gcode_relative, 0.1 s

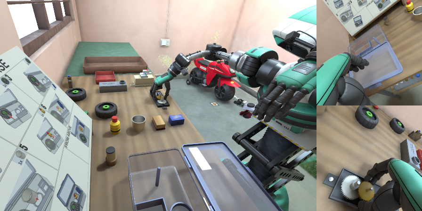R 525 -380 29, 1 3 -100, 98 -22 0, 41, tips 15 18 125, 24 74 126, 6 74 125, -10 42 58, -22 41 52. L 422 115 237, -1 0 -100, -100 0 1, 96, tips 15 12 123, 21 -106 124, 4 -106 125, -13 -107 122, -28 -104 102. Base. Camera 871 333 452, -37 -77 -52, -92 38 8

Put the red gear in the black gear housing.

T1 G91 G1 X0.0 Y0.0 Z0.0 A0.0 B0.0 C0.0 S44.3
T1 M100 (middle) 0.0 1.1 0.1
T1 M100 (ring) 0.5 -1.5 1.2
T1 M100 (little) 0.5 -1.0 0.7
